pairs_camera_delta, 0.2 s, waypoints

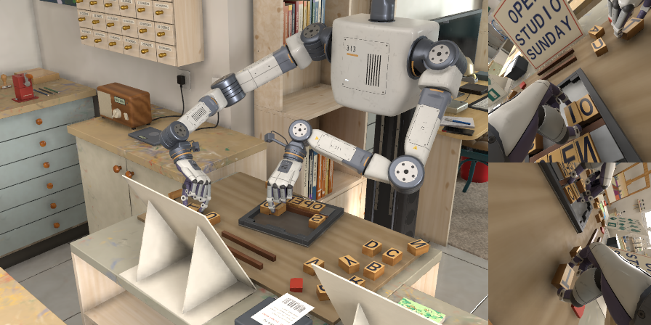R -151 130 1709, -18 98 7, 86 19 -47, 26, tips 15 18 124, 15 75 126, 6 43 74, -10 41 66, -22 39 59. L 100 125 1679, 1 93 38, 56 -32 76, 26, tips 15 -19 124, 15 -75 125, 7 -45 62, -11 -42 56, -22 -42 51. Base. Camera 825, -2 -92 -39

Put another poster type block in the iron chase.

R: position x=+0 y=-2 z=-1 grip=-16 thumb thumb_x=+1 thumb_y=+11 thumb_z=-2 index index_x=+2 index_y=-13 index_z=-3 middle middle_x=+1 middle_y=+0 middle_z=-2 ring ring_x=+0 ring_y=+0 ring_z=-3 little little_x=+1 little_y=+0 little_z=-2 | L: position x=+0 y=-3 z=-2 grip=+4 thumb thumb_x=+0 thumb_y=+3 thumb_z=+0 index index_x=+0 index_y=-3 index_z=+0 middle middle_x=+0 middle_y=+0 middle_z=+0 ring ring_x=+0 ring_y=+0 ring_z=+0 little little_x=+1 little_y=+1 little_z=+0 | base forward=+0 left=+0 turn_left=+0.0
